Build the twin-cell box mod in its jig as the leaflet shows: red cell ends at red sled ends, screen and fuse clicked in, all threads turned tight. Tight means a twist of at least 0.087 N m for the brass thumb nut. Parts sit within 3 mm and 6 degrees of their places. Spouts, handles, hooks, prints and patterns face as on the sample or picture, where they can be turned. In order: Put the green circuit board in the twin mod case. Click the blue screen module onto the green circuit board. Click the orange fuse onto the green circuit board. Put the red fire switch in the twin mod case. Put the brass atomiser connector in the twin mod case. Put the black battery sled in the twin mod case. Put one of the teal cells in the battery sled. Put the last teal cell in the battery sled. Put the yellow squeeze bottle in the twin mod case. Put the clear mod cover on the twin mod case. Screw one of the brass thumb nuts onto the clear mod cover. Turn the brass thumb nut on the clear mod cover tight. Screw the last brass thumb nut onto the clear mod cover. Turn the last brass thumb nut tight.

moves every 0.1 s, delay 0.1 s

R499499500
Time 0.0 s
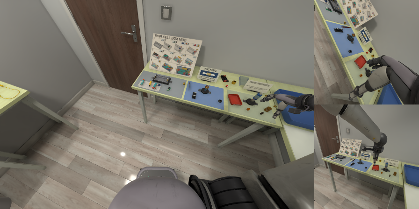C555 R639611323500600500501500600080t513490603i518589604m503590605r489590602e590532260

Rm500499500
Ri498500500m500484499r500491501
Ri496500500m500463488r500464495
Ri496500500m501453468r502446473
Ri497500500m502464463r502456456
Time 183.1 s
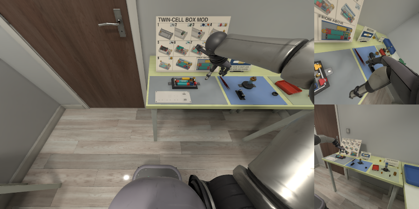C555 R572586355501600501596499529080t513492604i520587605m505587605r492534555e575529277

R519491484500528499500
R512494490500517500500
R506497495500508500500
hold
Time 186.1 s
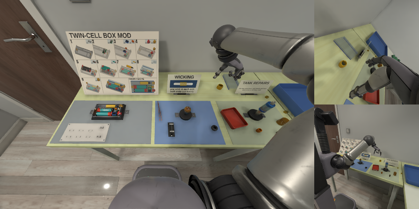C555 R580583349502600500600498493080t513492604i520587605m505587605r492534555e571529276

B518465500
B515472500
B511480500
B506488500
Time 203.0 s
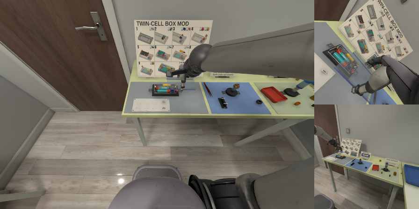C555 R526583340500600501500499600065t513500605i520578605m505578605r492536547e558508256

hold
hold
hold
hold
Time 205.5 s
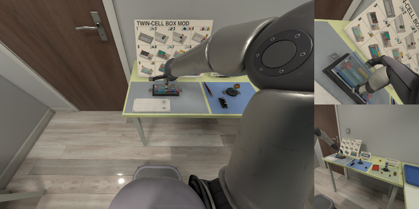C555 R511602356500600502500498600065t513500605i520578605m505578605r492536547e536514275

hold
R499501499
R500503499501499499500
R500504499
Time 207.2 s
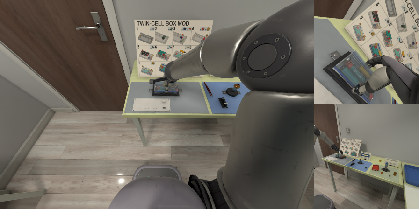C555 R511604355501600503499497600065t513500605i520578605m505578605r492536547e533515276

hold
R499502500
R499501499
R499500498
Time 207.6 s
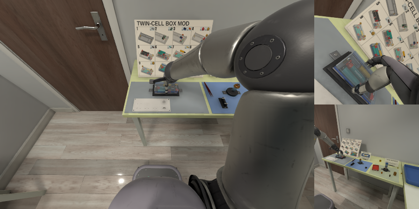C555 R511605356501600502500498600065t513500605i520578605m505578605r492536547e533515276

R500500498
R500500498
R501501498e502500501
R501501499e503501502
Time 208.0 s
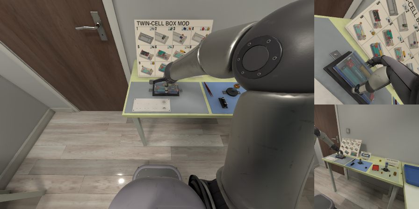C555 R511605355501600503500497600065t513501605i520578605m505578605r492536547e532515276

R500502499
R500502499
R499502499
R500502499
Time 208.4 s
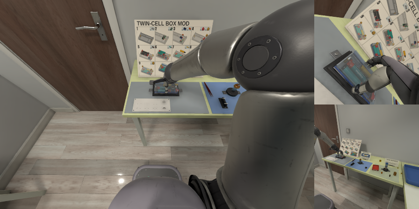C555 R511605355501600503500497600065t513501605i520578605m505579605r492536547e532515276

R500502499
hold
hold
Rt499509500i500494500m500496499
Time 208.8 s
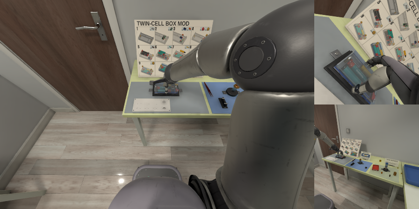C555 R511606356501600503500497600065t513501605i520578605m505579605r492536547e532515277

Rt500503500i500498500m500498500
Rt500499500i500501500m500501500
Rt500498500i500502500m500502500
Rt500497500i500503500m500503500
R499500500t500496500i500503500m500504500
Rt500498500
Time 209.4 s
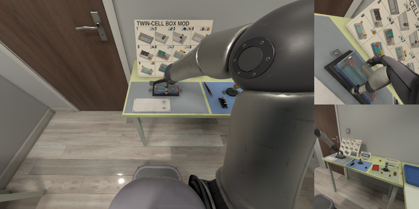C555 R511606355501600503500497600070t513498605i521581605m505581605r492536547e532515277

Rt500498500i500502500m500503500r500499503
Rt499498500r500498505
Ri499501500r500498506
R500498499r500499505
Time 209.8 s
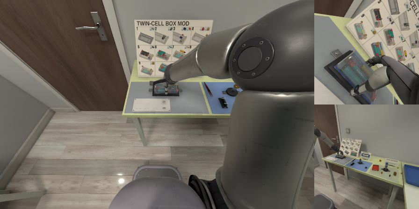C555 R511606355501600502499498600077t513495605i521584605m505585605r492535549e532515277

R500494499r500500504
R500489498
R499487493
R499488486499500500500
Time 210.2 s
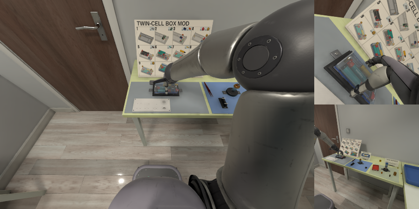C555 R511605355501600502499498600079t513494605i520585605m505585605r492534555e533515276

R499492476
R499496472498500501500
R499501475
R499504483
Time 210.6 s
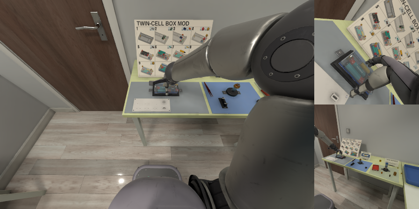C555 R511602349501600502499499600079t513494605i520585605m505585605r492534555e534511271

R500507492
R499507497
R499506499
hold
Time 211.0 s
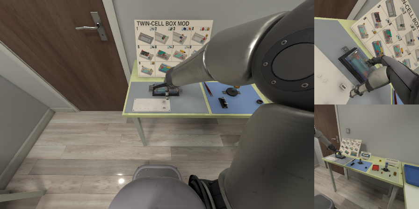C555 R511603345500600501499499600079t513494605i520585605m505585605r492534555e531510268

hold
Rm501499501
R500503500498500500500
hold
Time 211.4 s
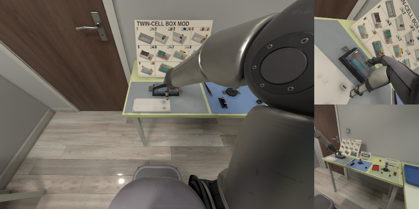C555 R511604345500600502500498600079t513494605i520585605m505586604r492534555e529510268

Rm501498501
hold
hold
R499496499m500498501
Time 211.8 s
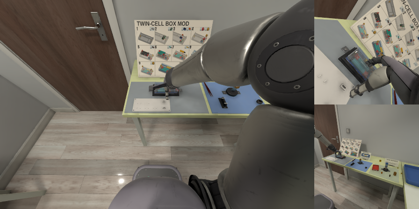C555 R511603345500600501500499600079t513494605i520585605m505586605r492534555e530510268

R500489499
R502482500m500498501e529497497
R505480500m500501500e530497496
R505485500
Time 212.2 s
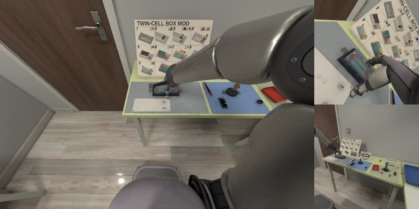C555 R511600345500600500500500600078t513494605i520585605m505584606r492534555e535510267

hold
R500497500
hold
hold
hold
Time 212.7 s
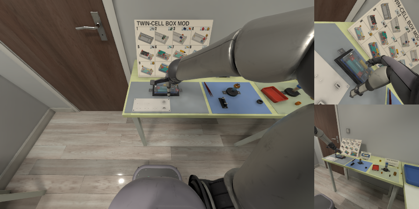C555 R512597345500600500499500600078t513494605i520585605m505585606r492534555e540509267

hold
R508498498500498500500t500508500i500490500m500492500
R519495496501495500500t500511500i500487500m500489500
R536491494501492500500t500511500i500488500m500489500
R549489492501489500500t500509499i500488500m500488499
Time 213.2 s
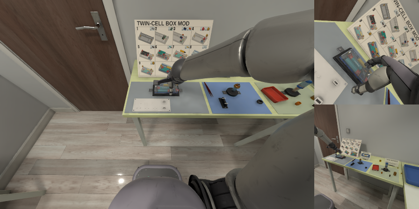C555 R516596344500600501496499600061t513502605i520574605m505577606r492534555e543509266

R557487491501487500500t500510499i500487500m500488499
R561487490501485500500t500512500i500488500m500488500
R562486489502485500500t500512500i500495500m500490500e589539470
R561486489501485500500i500496500m500496500e588554469
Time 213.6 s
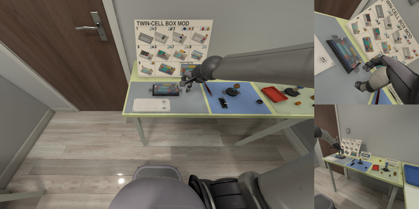C555 R536591341500600502481498598035t513514604i520560605m505563605r492534555e567513259

R557487490501485500500t500503500m500496500e584573472
R554488491501486500500t500499500i500499500m500499500e571584478
R553488492501487500500t500504499i500497499m500497499r500500499e555585482
R555488491501487500500t500499500i501500500m499500500r500500501e538578485
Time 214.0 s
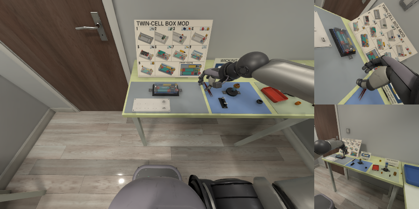C555 R555587338499600504464496593027t513519604i520558605m505558605r492534555e596535249

R550489492501488500500t500504500i500498500m500498500r500500499e523560490
R541492493501490500500t500507499i500497500m500497500r500500498e513543492
R526494495500494500500t501511498i499495499m500495499e506524496
R512497497500497500500t500498500i500502500m500501500r500500501
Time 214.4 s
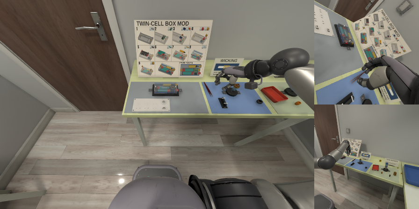C555 R572584336497600505452494588018t513524604i520555605m505556605r492534554e606557245

hold
hold
hold
hold
hold
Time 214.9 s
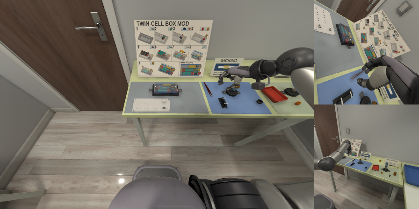C555 R574583335497600505451494587024t513521604i520558605m505557605r492534555e607561245

hold
R498499501
hold
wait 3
R499499500 B501497500
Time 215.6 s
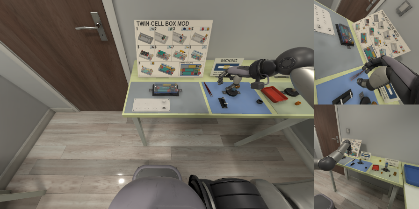C555 R574583335497600505451494587024t513521604i520558605m505557605r492534555e607560245

B503491500
B506481500
B509471500
B512462500
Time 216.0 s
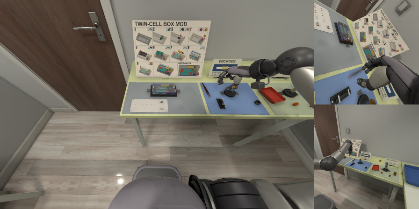C555 R574583336498600505451494587024t513521604i520558605m505557605r492534555e606560245

B514454500
B516447500
B518440500
B520436499
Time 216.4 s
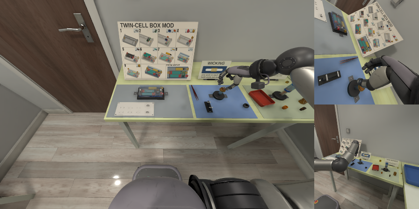C555 R574583336497600505451494587024t513521604i520558605m505557605r492534555e604560244

B521433499
B521431500
B521430500
B521431500
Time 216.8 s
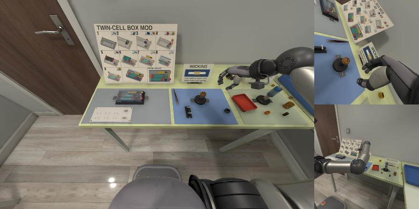C555 R574583336497600505451494587024t513521604i520558605m505557605r492534555e603560244

B521434500
B519437500
B518442499
B516449499
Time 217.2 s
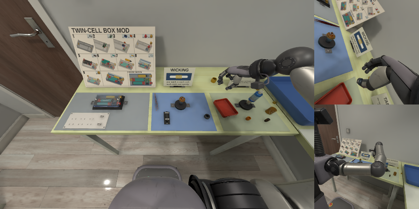C555 R574583335497600505451494587024t513521604i520558605m505557605r492534555e603560244

B514457500
B510465500
B508474500
B505483500
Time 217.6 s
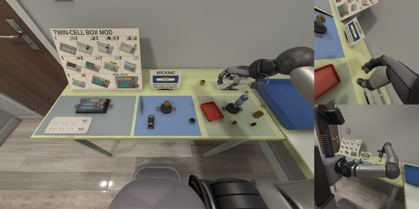C555 R573583335497600505451494587024t513521604i520558605m505557605r492534555e605560245

hold
hold
hold
hold
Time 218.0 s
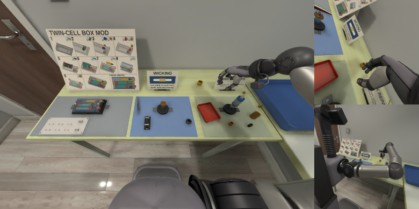C555 R573583336497600505451494587024t513521604i520558605m505557605r492534555e607560245

hold
R509503499
R518506498
R535511496
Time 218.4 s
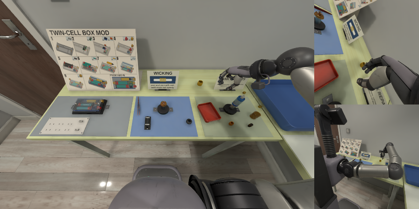C555 R575584335497600505451494587024t513521604i520558605m505557605r492534555e607560245

R547516494
R557520493
R560522492
R560522491
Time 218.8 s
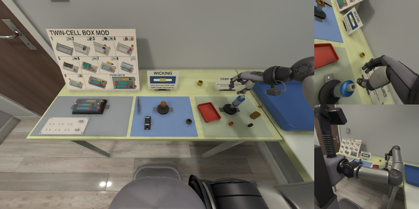C555 R591589334497600505451494587024t513521604i520558605m505557605r492534555e608569243

R560522491
R560522491
R561522491
R559522491
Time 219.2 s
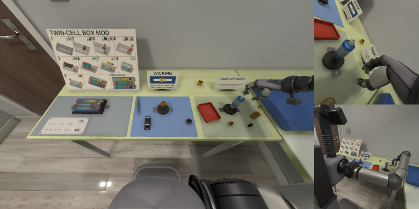C555 R613597331497600505451494587024t513521604i520558605m505557605r492534555e608575241

R556520492
R546517494
R535512495500499499500e498483516
R520506497e498493512
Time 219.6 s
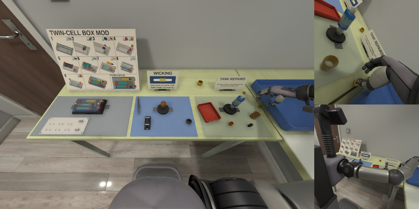C555 R631604328497600505451494587024t513521604i520558605m505557605r492534555e608569244

hold
hold
R499499500
hold
hold
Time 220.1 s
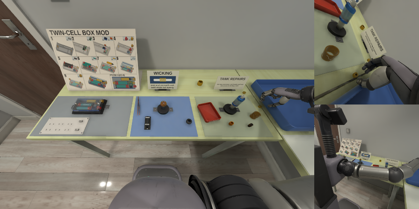C555 R635605327497600505450495586024t513521604i520558605m505557605r492534555e607567247

hold
R497504499500501500500
R495508499500502500500
R494512499
R495512499
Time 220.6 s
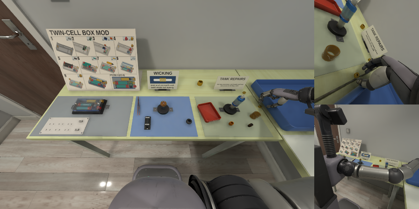C555 R634607327497600505451495587024t513521604i520558605m505557605r492534555e607568246

R497511500500501500500
R498510500
R498507500
hold
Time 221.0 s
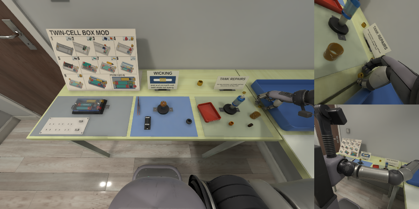C555 R633611327497600505452495588024t513521604i520558605m505557605r492534555e608570245

hold
hold
Rt500504500i500496500m500496500
hold
Rt500504500i500496500m500496500
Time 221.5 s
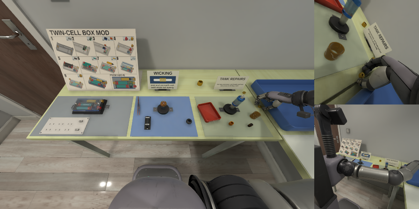C555 R633612327497600505452495588022t513521604i520556605m505556605r492534555e608570245

Rt500505500i500496500m500496500
Ri500496500m500496500
Rt500505500i500496500m500496500
Rt501506499i500496500m500496500
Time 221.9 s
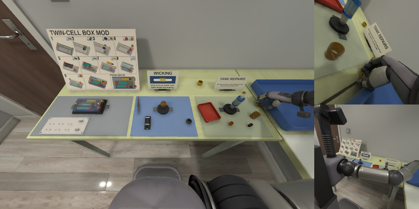C555 R633612327497600505452495588015t512523605i520551605m505551605r492534555e608570245

Rt501507499i500496500m500496500
Ri500495500m500496500
Rt501507500i500495500m500495500
Rt501502500i500499500m500495500
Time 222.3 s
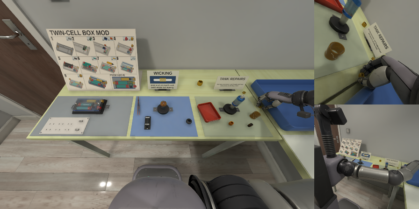C555 R633612327497600505452495588009t512525605i520547606m505547605r492534555e608570245

Rt501507498i499499499m500499499
Rt502511496i499497498m500498498r500500498
Rt502516495i499495498m500497497
Rt502514496r500500497
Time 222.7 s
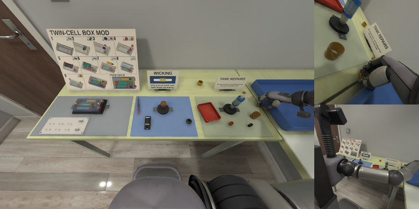C555 R633612327497600505452495588008t511526605i520546605m505545605r492534554e608570245

Rm499496498
Rt503513496i498495498r500500498
Rr500500498
hold
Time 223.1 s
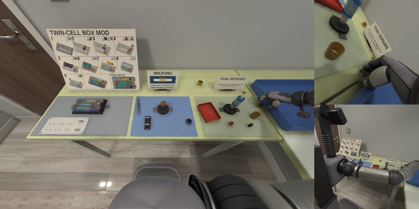C555 R633612327497600505452495588006t511526604i520546605m505545605r492534552e608570245

hold
R499493500t504513496r500500498
R497486500500499500500
R488479502501494500500
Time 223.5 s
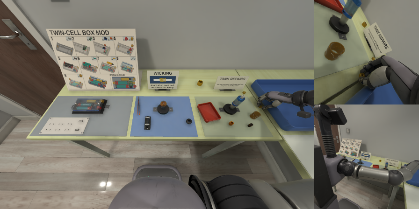C555 R633611327497600504452495588006t512527604i519547605m504545605r492534551e608570244

R476476502501488500500t502510497r500501498
R461476504500480500500t501508498i499494498m501497499
R449478505500473500500r500501498
R441480507500469500500t500508498
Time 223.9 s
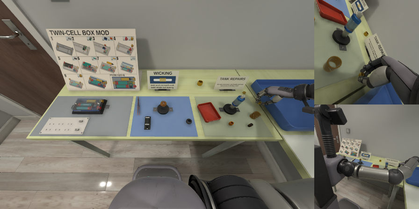C555 R625603328497600504439495579007t513527604i520547605m505545605r492535548e607569245

R437483507500468500500r500501499
R436488507500468500500t500510497
R435492507500467500500t501512497i499494498m499496498
R435494507500467500500m499495498
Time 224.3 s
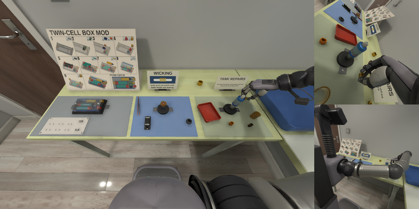C555 R604598331496600503414495551007t512527604i520547605m506546605r492536547e606563249

R435495508500467500500i499493498
R436495507500468500500
R436495508500468500500e483483534
R436495507500468500500
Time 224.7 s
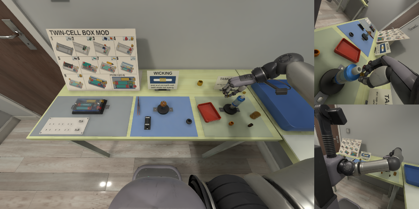C555 R582597333496600501401495514006t512527605i521547606m505545605r492536547e603555258

R435495507500467500500
R435496507500468500500
R435496507500468500500
R435496508500468500500
